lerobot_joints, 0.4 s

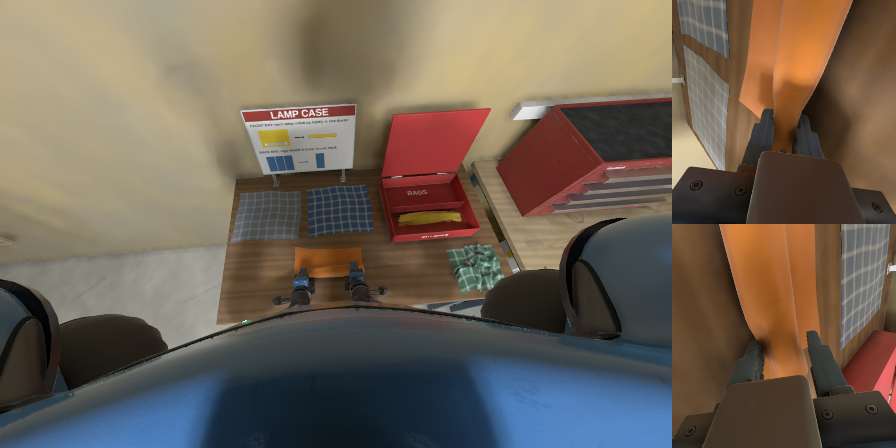R joints -51 -28 97 -48 -49 -12, 328 -101 33, 71 0 -71, 71 -1 71, 48. L joints -51 -27 96 -47 -48 -13, 331 98 31, 71 0 -71, -71 0 -71, 24. Torso joints 833. Base. Head -6 63. Camera 90 -6 919, 45 -5 -89, -10 -99 0
{"right_j1.pos": -51.4, "right_j2.pos": -27.7, "right_j3.pos": 96.7, "right_j4.pos": -47.6, "right_j5.pos": -48.5, "right_j6.pos": -11.8, "right_grip.pos": 51, "left_j1.pos": -51.2, "left_j2.pos": -27.0, "left_j3.pos": 96.0, "left_j4.pos": -47.5, "left_j5.pos": -48.4, "left_j6.pos": -12.5, "left_grip.pos": 25, "t1.pos": 833.3, "forward.pos": 0.0, "left.pos": 0.0, "turn_left.pos": 0.0, "pan.pos": -5.8, "tilt.pos": 62.9}

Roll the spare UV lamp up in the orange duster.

{"right_j1.pos": -51.0, "right_j2.pos": -27.5, "right_j3.pos": 96.5, "right_j4.pos": -47.7, "right_j5.pos": -48.0, "right_j6.pos": -12.0, "right_grip.pos": 40, "left_j1.pos": -51.5, "left_j2.pos": -27.2, "left_j3.pos": 96.3, "left_j4.pos": -47.6, "left_j5.pos": -48.5, "left_j6.pos": -12.2, "left_grip.pos": 18, "t1.pos": 833.1, "forward.pos": 0.2, "left.pos": 0.0, "turn_left.pos": 0.0, "pan.pos": -5.9, "tilt.pos": 62.9}
